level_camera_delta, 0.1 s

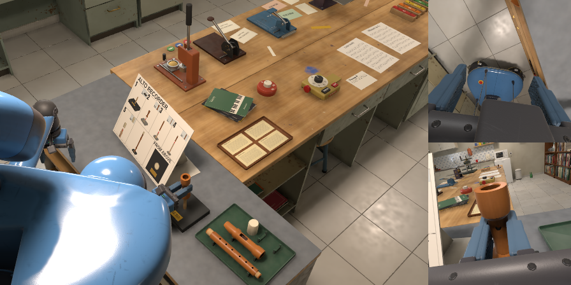R -26 1252 1015, 74 5 68, 68 0 -74, 24. L -488 1190 1071, 0 100 0, 99 0 10, 94. Base. Camera 1409, 4 71 70, 100 -6 0

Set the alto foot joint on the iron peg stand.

R500502499500500500476 L500500500 B500500500
